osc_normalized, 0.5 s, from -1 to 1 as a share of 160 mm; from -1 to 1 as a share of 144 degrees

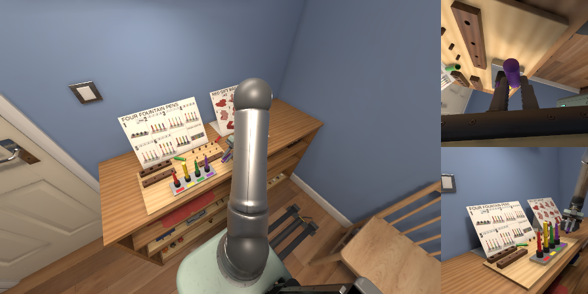R 415 -186 82, 3 70 -71, -93 -25 -28, 16. Base. Camera 0 107 690, 59 -37 -71, -53 -85 0

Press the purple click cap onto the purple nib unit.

[0.022, 0.136, 0.201, -0.024, -0.194, 0.150, 0.84, 0.000, 0.000, 0.000]
